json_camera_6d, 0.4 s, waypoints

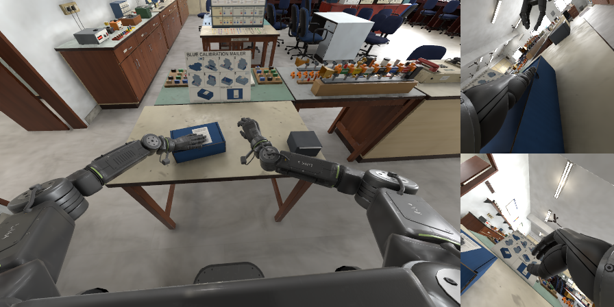R 45 -106 651, -31 -22 92, -22 -93 -29, 17, tips 12 24 104, 17 54 105, 4 54 106, -11 54 102, -23 56 92. L -179 -9 735, 27 44 86, -76 64 -9, 25, tips 46 -88 62, 22 -120 82, 4 -130 84, -15 -122 82, -34 -103 71. Base. Head -4 50. Camera 593, 0 -64 -77
{"right": {"position": [0.045, -0.106, 0.651], "rotation": [-0.924, 0.292, -0.245, -0.217, -0.932, -0.291], "gripper": 0.017, "thumb": [0.012, 0.024, 0.104], "index": [0.017, 0.054, 0.105], "middle": [0.004, 0.054, 0.106], "ring": [-0.011, 0.054, 0.102], "little": [-0.023, 0.056, 0.092]}, "left": {"position": [-0.179, -0.009, 0.735], "rotation": [0.589, 0.632, -0.503, -0.763, 0.640, -0.090], "gripper": 0.025, "thumb": [0.046, -0.088, 0.062], "index": [0.022, -0.120, 0.082], "middle": [0.004, -0.130, 0.084], "ring": [-0.015, -0.122, 0.082], "little": [-0.034, -0.103, 0.071]}, "base": [0.000, 0.000, 0.000], "head": [-0.069, 0.872]}

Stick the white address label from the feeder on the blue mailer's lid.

{"right": {"position": [0.046, -0.106, 0.653], "rotation": [-0.925, 0.291, -0.244, -0.216, -0.932, -0.291], "gripper": 0.017, "thumb": [0.012, 0.026, 0.104], "index": [0.017, 0.054, 0.105], "middle": [0.004, 0.055, 0.106], "ring": [-0.011, 0.054, 0.102], "little": [-0.023, 0.056, 0.092]}, "left": {"position": [-0.187, -0.040, 0.765], "rotation": [0.588, 0.630, -0.508, -0.769, 0.630, -0.109], "gripper": 0.024, "thumb": [0.046, -0.088, 0.062], "index": [0.023, -0.122, 0.080], "middle": [0.004, -0.129, 0.085], "ring": [-0.015, -0.122, 0.081], "little": [-0.034, -0.103, 0.072]}, "base": [0.000, 0.000, 0.000], "head": [-0.069, 0.872]}
